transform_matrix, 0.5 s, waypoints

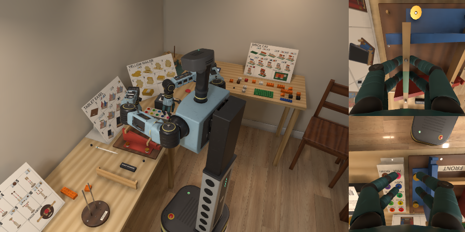R 393 -202 124, 0 -1 -100, -23 97 -1, 36, tips 18 -26 131, 19 26 131, -19 26 131, -19 -26 131. L 535 -18 117, 2 2 -100, -97 -25 -2, 5, tips 20 9 130, 19 -12 131, -19 -12 130, -19 9 130. Base. Camera -407 903 1212, 43 -64 -64, -82 -57 1
right matrix: -0.974 -0.225 0.000 0.393 -0.225 0.974 -0.006 -0.202 0.001 -0.006 -1.000 0.124; gripper: 0.036; thumb: 0.018 -0.026 0.131; index: 0.019 0.026 0.131; middle: -0.019 0.026 0.131; ring: -0.019 -0.026 0.131
left matrix: 0.248 -0.969 0.019 0.535 -0.969 -0.247 0.024 -0.018 -0.018 -0.024 -1.000 0.117; gripper: 0.005; thumb: 0.020 0.009 0.130; index: 0.019 -0.012 0.131; middle: -0.019 -0.012 0.130; ring: -0.019 0.009 0.130
base: 0.000 0.000 0.000

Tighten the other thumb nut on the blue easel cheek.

right matrix: -0.974 -0.225 0.000 0.393 -0.225 0.974 -0.006 -0.203 0.001 -0.006 -1.000 0.124; thumb: 0.018 -0.027 0.131; index: 0.019 0.027 0.131
left matrix: 0.249 -0.968 0.020 0.537 -0.968 -0.248 0.025 -0.020 -0.019 -0.025 -1.000 0.111; gripper: 0.000; thumb: 0.019 -0.017 0.115; index: 0.018 0.029 0.100; middle: -0.020 0.028 0.099; ring: -0.020 -0.030 0.098
base: 0.000 0.000 0.001
